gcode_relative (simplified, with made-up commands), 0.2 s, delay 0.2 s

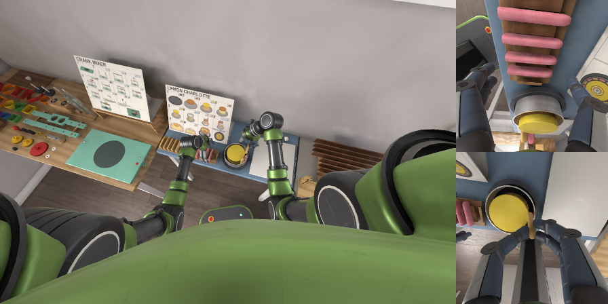R 461 -172 181, 1 -2 -100, -20 -98 2, 5, tips 0 -11 145, 12 10 147, -12 11 147. L 510 50 54, -9 -19 -98, 91 -41 0, 116, tips 0 67 145, 12 -66 147, -12 -66 147. Base. Camera 93 -9 933, 41 -6 -91, -14 -99 0

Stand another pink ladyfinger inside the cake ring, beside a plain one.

T1 G91 G1 X0.0 Y-0.4 Z-5.1 A-1.6 B0.3 C3.8 S0.0
T2 G91 G1 X-1.2 Y-2.2 Z-10.4 A0.0 B0.0 C0.0 S85.0
T2 M100 (thumb) 0.0 -1.7 0.1
T2 M100 (index) 0.0 2.4 0.0
T2 M100 (middle) 0.0 0.9 0.0
